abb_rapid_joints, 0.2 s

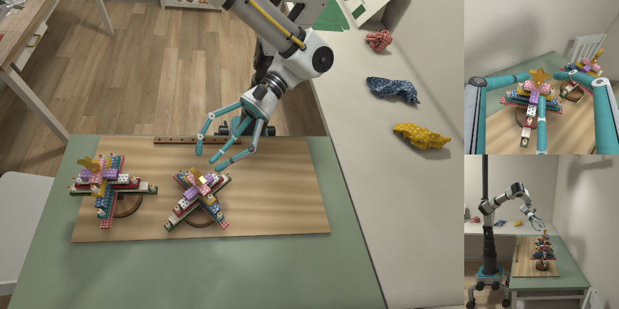R joints 130 27 -127 120 -116 101 61, 559 -261 274, 60 -65 -47, -80 -53 -28, 50, tips 0 -32 199, 27 15 199, -27 16 199. Torso joints 334. Base. Camera 823 -270 740, -51 11 -85, 6 99 9
MoveAbsJ [130.1,27.1,-127.0,120.5,-116.0,101.3,60.9], vmax, fine, tool0;
g_MoveTo 49.7;
Set_thumb [0.0,-31.5,199.0];
Set_index [26.8,15.4,199.4];
Set_middle [-27.1,15.7,199.2];
Set_torso [333.9];
Set_base [0.0,0.0,0.0];

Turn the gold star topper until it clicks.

MoveAbsJ [131.9,37.0,-121.7,115.5,-108.0,95.1,62.4], vmax, fine, tool0;
g_MoveTo 49.4;
Set_thumb [0.0,-32.0,199.0];
Set_index [26.9,15.5,199.5];
Set_middle [-26.6,15.6,198.9];
Set_base [0.0,0.2,0.0];
